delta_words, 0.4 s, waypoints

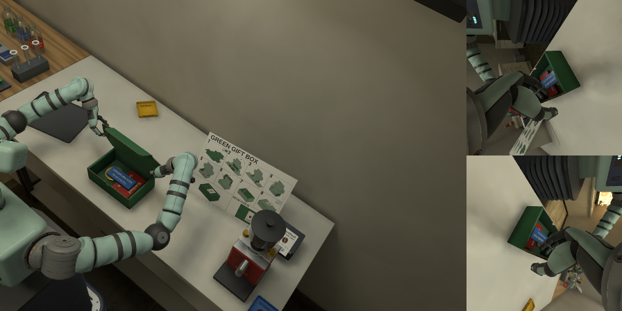R -48 1285 912, -4 78 63, -90 24 -36, 30, tips 12 18 104, 18 60 106, 4 60 105. L -310 1284 1098, 61 78 17, 3 -24 97, 30, tips 13 -18 104, 17 -61 105, 4 -61 105. Base. Camera 2316, 15 77 62, 98 -19 0

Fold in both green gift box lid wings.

R right 0 close 16t500507500i500490500m500491500 L close 13t500493500i500507500m500507500 B500500500
